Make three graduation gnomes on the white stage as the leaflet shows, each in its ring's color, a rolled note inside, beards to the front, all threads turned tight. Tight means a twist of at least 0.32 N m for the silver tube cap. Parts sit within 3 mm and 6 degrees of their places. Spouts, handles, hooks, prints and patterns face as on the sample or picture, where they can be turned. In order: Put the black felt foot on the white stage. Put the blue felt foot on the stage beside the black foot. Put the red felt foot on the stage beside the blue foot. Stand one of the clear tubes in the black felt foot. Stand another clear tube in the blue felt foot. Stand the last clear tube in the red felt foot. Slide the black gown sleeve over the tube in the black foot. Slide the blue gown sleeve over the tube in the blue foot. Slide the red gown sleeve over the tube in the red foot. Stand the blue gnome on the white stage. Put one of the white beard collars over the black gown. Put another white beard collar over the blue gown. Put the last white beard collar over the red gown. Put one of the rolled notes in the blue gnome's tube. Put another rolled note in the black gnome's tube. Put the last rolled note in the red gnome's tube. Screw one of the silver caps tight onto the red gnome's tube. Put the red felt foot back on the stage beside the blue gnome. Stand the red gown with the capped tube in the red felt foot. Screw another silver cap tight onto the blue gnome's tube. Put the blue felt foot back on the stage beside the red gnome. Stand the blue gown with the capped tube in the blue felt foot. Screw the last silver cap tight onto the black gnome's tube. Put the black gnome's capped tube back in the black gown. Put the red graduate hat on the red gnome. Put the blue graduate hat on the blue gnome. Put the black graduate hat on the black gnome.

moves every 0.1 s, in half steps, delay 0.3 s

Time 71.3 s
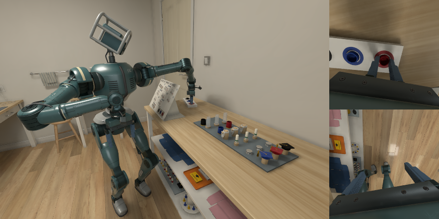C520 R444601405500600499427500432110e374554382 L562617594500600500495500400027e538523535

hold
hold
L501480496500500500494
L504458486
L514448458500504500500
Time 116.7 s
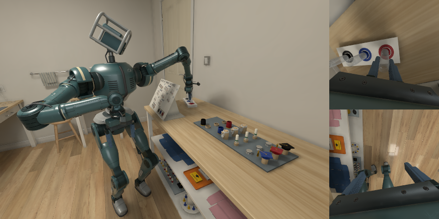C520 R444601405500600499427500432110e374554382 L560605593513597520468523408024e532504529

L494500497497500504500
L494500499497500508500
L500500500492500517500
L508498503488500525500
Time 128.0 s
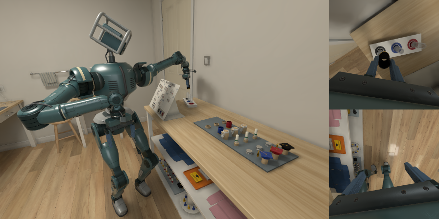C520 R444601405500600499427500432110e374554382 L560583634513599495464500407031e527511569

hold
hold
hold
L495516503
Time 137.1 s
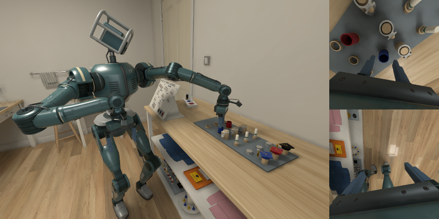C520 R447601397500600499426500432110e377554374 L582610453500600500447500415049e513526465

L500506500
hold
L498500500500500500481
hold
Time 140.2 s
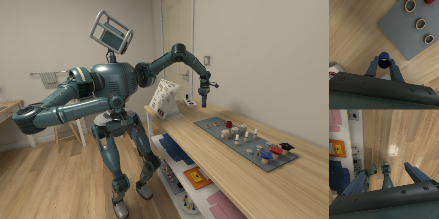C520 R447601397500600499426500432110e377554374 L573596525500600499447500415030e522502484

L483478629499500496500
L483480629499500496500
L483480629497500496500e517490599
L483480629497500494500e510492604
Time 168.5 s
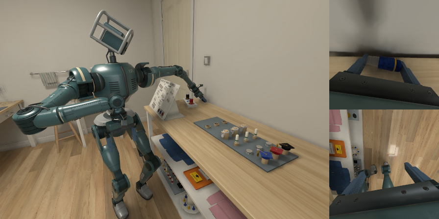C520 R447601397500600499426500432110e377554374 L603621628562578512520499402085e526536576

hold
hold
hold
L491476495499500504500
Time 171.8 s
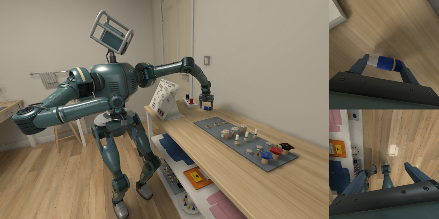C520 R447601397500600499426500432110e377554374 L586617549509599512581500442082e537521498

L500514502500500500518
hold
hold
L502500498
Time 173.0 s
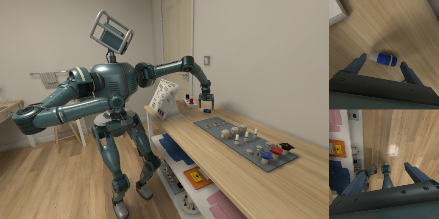C520 R447601397500600499426500432110e377554374 L586615548509599506585495447091e537519500

L497498496454454494494
L499498496452454494500e503480581
L499498496455454492494
L499498496455452492500
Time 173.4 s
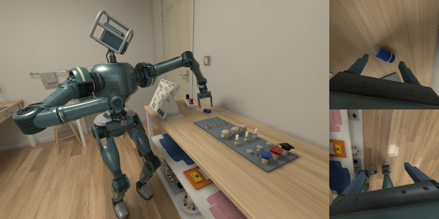C520 R447601397500600499426500432110e377554374 L585612547516597480596480480081e539512512

L500498498455452492494
L500498500454454494500
L500498502454454494495e488500577
L502496502453452492500
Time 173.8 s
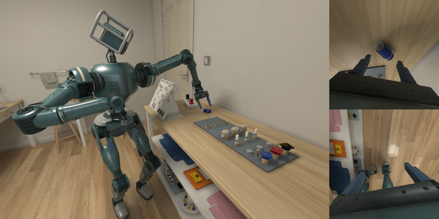C520 R447601397500600499426500432110e377554374 L585612547533584457594475523069e539509529

L501496504453452492494
L501496504455452492500
L501498504459456492500
L499498504474472497500
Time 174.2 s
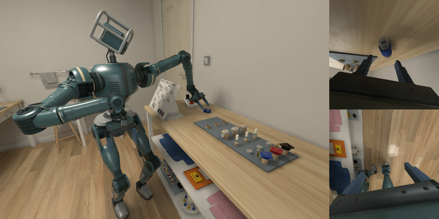C520 R447601397500600499426500432110e377554374 L585611547554565446578485561058e537509545

L500500502490490499500
L500500500
hold
hold
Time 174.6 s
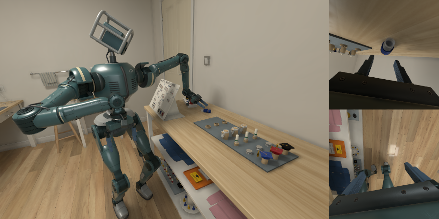C520 R447601397500600499426500432110e377554374 L585610548570549448559500580056e535513555

L502512498500500500500
L504526497500498500500
L506536497500496500500
L506536499500496500490
L502532500
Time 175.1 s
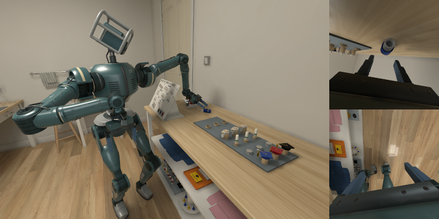C520 R447601397500600499426500432110e377554374 L586611548570549448559500580056e535514556

L500526500
L500514500
hold
hold
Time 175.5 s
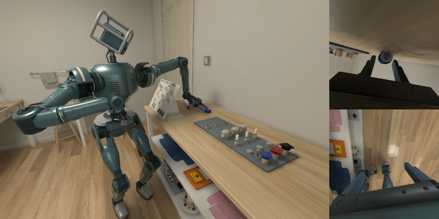C520 R447601397500600499426500432110e377554374 L587619548571549450558500582046e534520561

L500500500500500500483
hold
L500502498
hold
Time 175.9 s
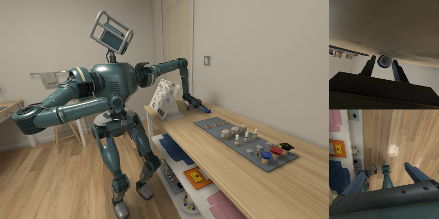C520 R447601397500600499426500432110e377554374 L587620548571549450558500582045e534521562

hold
L500502500500500500495
hold
hold
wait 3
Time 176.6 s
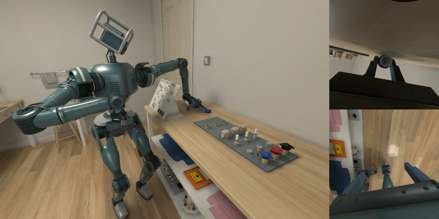C520 R447601397500600499426500432110e377554374 L587621547572549450558500582033e534522562

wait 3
L500496500507500511500
L500490500513500520500
L500488498517500524500
L500488500519500527500
L500488500520500529500
L500488500522500531500
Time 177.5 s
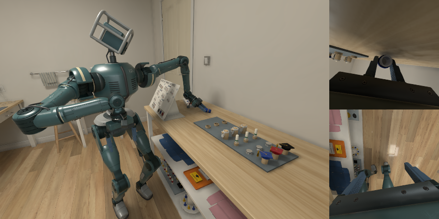C520 R447601397500600499426500432110e377554374 L587619547567558453558500582033e535517558

L502490498520500529500
L504492499517500526500
L502494500510500515500
L500498500
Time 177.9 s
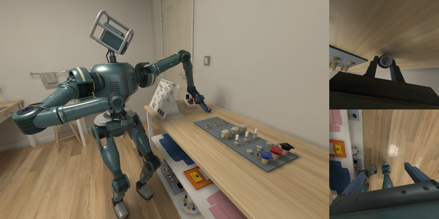C520 R447601397500600499426500432110e377554374 L587617547552577464558500582033e537508544

hold
L500500500500500500500
L500500500
hold
hold
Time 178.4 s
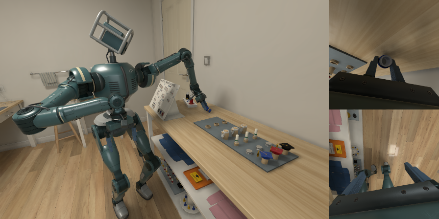C520 R447601397500600499426500432110e377554374 L587616547544584469557500582033e537505536

L500486500493500491500
L500470500486500482500
L495458505485500478500e483478540
L495450509485500478500
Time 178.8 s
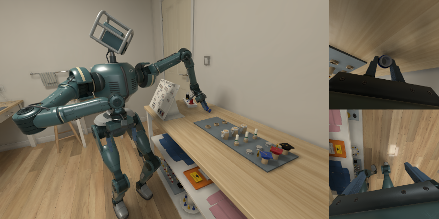C520 R447601397500600499426500432110e377554374 L587616547545584469558500582033e537505536

L491436519486500482500
L488426529490500487500
L483424540495500491500
L477432549497500494500
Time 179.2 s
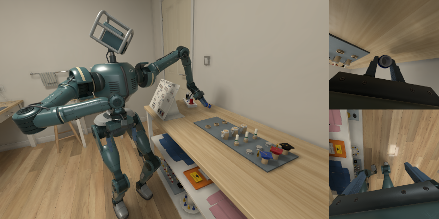C520 R447601397500600499426500432110e377554374 L586606549557572460557500582033e534501543

L473450563
L468470574498502500500
L465486580e495512538
L465496582502502500500e496518542
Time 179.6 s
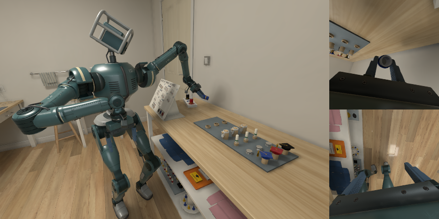C520 R447601397500600499426500432110e377554374 L582591558561566457557500582033e529494543

L463500582502502502500e500524542
L463500582502504502500
L465500582
L465502584502502500500
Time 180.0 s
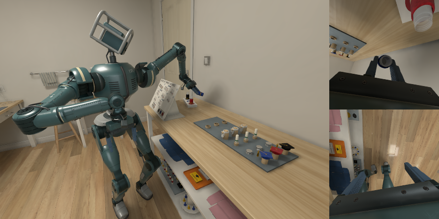C520 R447601397500600499426500432110e377554374 L574588576560567457559500581033e528495550

L463502584e507550535
L463500582502502502500
L463498582
L465500582502502502500
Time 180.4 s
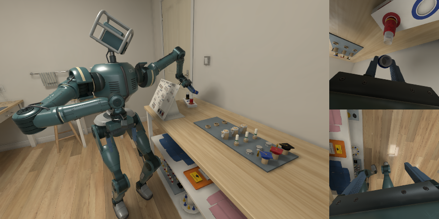C520 R447601397500600499426500432110e377554374 L567588593559568456560500580033e529502559

L468512576502502502500
L471524565503502504500
L480544548507500507500
L488560531511500510500
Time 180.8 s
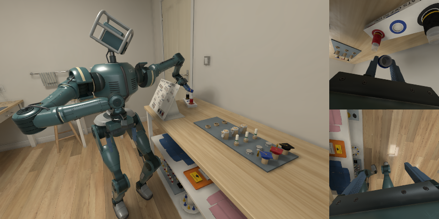C520 R447601397500600499426500432110e377554374 L559588611556570455562500579033e528514568

L494570513511500511500
L497570506510500513500
L500556502509500511500
L500538500505500507500
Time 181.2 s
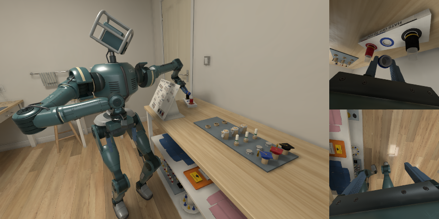C520 R447601397500600499426500432110e377554374 L555598620552575459562500578033e526524575

L500518500
L500506500
hold
hold
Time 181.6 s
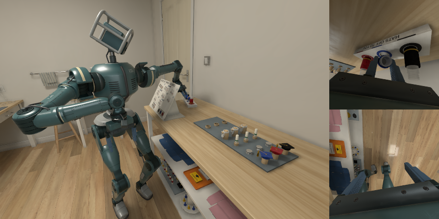C520 R447601397500600499426500432110e377554374 L555609620547580462562500578033e526527576

hold
L502506500509498509500
L504510501515498520500
L506506499519498525500
L504502499519500525500
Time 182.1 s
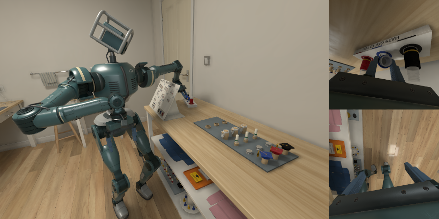C520 R447601397500600499426500432110e377554374 L555609620546581463562500578033e526528576

L504498497519500525500
L503498496519500525500
L504496497519500523500
L504496499519500523500
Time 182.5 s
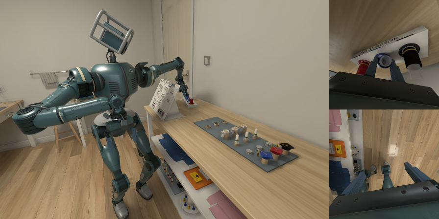C520 R447601397500600499426500432110e377554374 L556610620532592475562500579033e528522571

L504496499519500525500
L504498497519500525500
L504498497519500525500
L504498497517500522500
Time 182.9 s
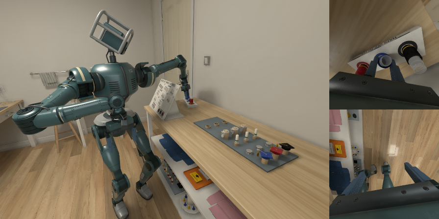C520 R447601397500600499426500432110e377554374 L557609619515598489561499579033e532517564

L504498497517500522500
L504496497517500522500e514510470
L504498499512500514500
hold
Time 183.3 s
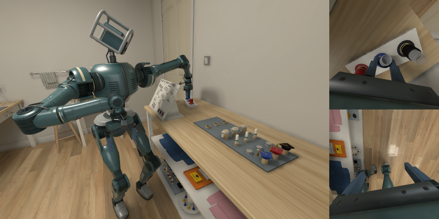C520 R447601397500600499426500432110e377554374 L558609618497600503561499579033e536518557

L500500500
hold
hold
L498500500501500504500
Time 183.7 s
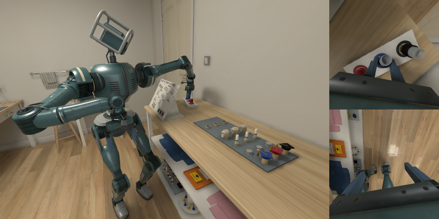C520 R447601397500600499426500432110e377554374 L559609618489599510562499579033e538519552

L498500500505502511500
L500500500510502515500
L500500500512500516500
L500500500514500518500
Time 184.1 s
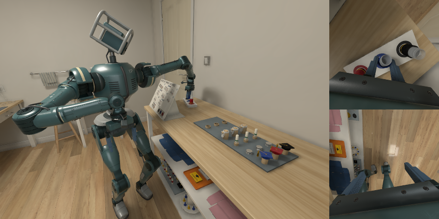C520 R447601397500600499426500432110e377554374 L558609618487599511562500579033e538520552

L502500498515500520500
L504500499517500520500e514544468
L504500497517500520500e513552463
L506500497517500520500e510556469
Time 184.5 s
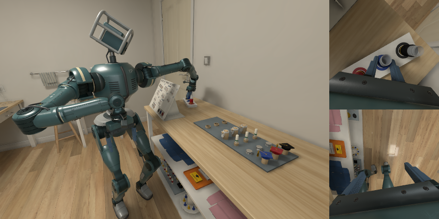C520 R447601397500600499426500432110e377554374 L558609618475595520562500578033e540524548

Re500500500 L506500497514500518500e505554478
L506502499510500513500
L504502499507500509500
hold
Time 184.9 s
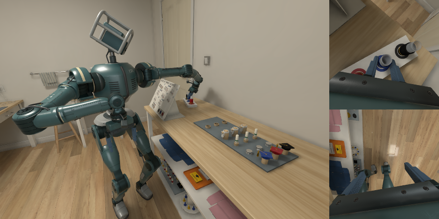C520 R447601397500600499426500432110e377554374 L560609617461586531562500578033e543534541

L502502500502500500500
L500500500
hold
hold
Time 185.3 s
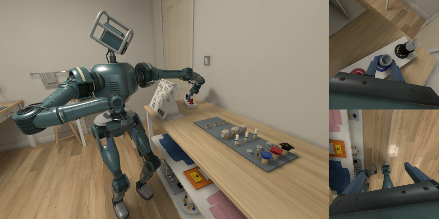C520 R447601397500600499426500432110e377554374 L560609616456583535562500579033e543540540

L500502500502500502500
L500502498
L500504498502500502500
L502506498
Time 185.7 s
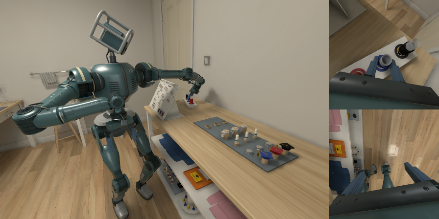C520 R447601397500600499426500432110e377554374 L560610616456583535562500579033e543540540

L502508498
L500510498
hold
hold
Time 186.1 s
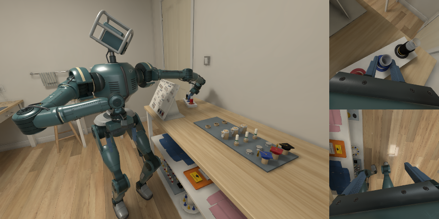C520 R447601397500600499426500432110e377554374 L560610616454581536562500578033e543541539

hold
L500510500
hold
hold
L500510500498500500510
